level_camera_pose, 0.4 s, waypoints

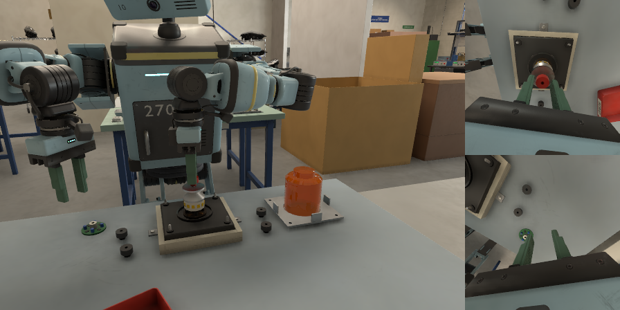R -324 259 568, 1 100 1, -37 1 -93, 37. L -96 268 664, 0 100 0, 8 0 -100, 33. Base. Camera 404, 0 31 95, 100 1 0
R419565392501600501463501407037 L476567416500600500508500400033 B500500500

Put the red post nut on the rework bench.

L476567416500600500489500401033
